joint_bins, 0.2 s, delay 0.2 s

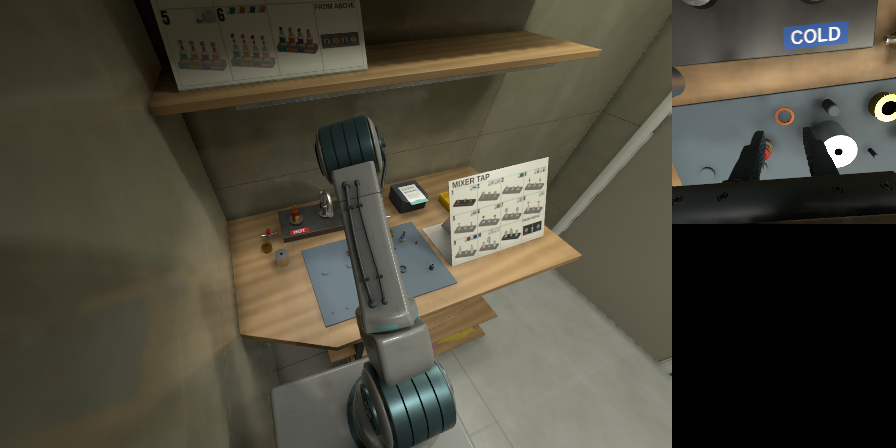R joints -2 47 -21 97 23 41 -31, 588 -123 81, 0 0 -100, 0 -100 0, 40. Torso joints 610. Base. Head -17 46. Camera 1 126 772, 67 -20 -72, -29 -96 0

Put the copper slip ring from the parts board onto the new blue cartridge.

128 128 128 129 128 127 128 93 128 128 128 128 128 128
